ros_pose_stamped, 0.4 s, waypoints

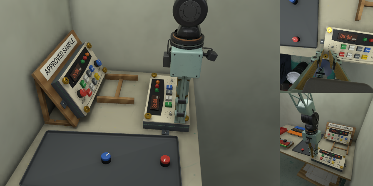R 660 -32 64, -1 0 -100, 0 -100 0, 26. Base. Camera 707 673 604, 10 -83 -56, -99 -12 0
pose: {position: {x: 0.6597, y: -0.0316, z: 0.0642}, orientation: {x: -1.000, y: 0.001, z: 0.004, w: 0.001}}
gripper: {position: 0.0264}
base: {forward: 0.0000, left: 0.0000, turn_left: 0.000}

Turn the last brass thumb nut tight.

pose: {position: {x: 0.6213, y: -0.0298, z: 0.0640}, orientation: {x: -1.000, y: 0.001, z: 0.000, w: -0.001}}
base: {forward: 0.0001, left: -0.0001, turn_left: -0.001}
